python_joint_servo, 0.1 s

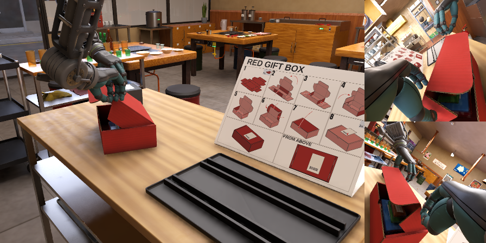R joints -45 53 -60 82 54 65 -29, -30 -279 999, 38 21 -90, 80 42 44, 0, tips 17 49 117, 21 58 123, 4 60 122, -12 64 122. L joints 19 28 -107 91 -53 -18 73, 111 -63 971, 9 -28 -96, -14 95 -29, 55, tips 15 -12 124, 23 -82 125, 6 -82 125, -10 -40 66. Torso joints 745. Base. Camera -430 -1031 1262, 62 69 -37, 74 -67 -1
right.servo_j([-0.778, 0.925, -1.049, 1.426, 0.935, 1.130, -0.507])
right.gripper.move(0.000)
right.move_thumb(0.017, 0.049, 0.117)
right.move_index(0.021, 0.058, 0.123)
right.move_middle(0.004, 0.060, 0.122)
right.move_ring(-0.012, 0.064, 0.122)
left.servo_j([0.336, 0.497, -1.865, 1.593, -0.928, -0.306, 1.280])
left.gripper.move(0.055)
left.move_thumb(0.015, -0.012, 0.124)
left.move_index(0.023, -0.082, 0.125)
left.move_middle(0.006, -0.082, 0.125)
left.move_ring(-0.010, -0.040, 0.066)
torso.move(0.745)
base.move(0.000, 0.000, 0.000)

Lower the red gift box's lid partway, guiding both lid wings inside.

right.servo_j([-0.805, 0.936, -1.044, 1.454, 0.958, 1.124, -0.529])
right.gripper.move(0.011)
right.move_thumb(0.015, 0.036, 0.125)
right.move_index(0.021, 0.061, 0.126)
right.move_middle(0.004, 0.061, 0.125)
right.move_ring(-0.012, 0.058, 0.122)
left.servo_j([0.402, 0.478, -1.941, 1.609, -0.815, -0.354, 1.225])
left.gripper.move(0.056)
left.move_thumb(0.015, -0.011, 0.124)
left.move_index(0.023, -0.082, 0.126)
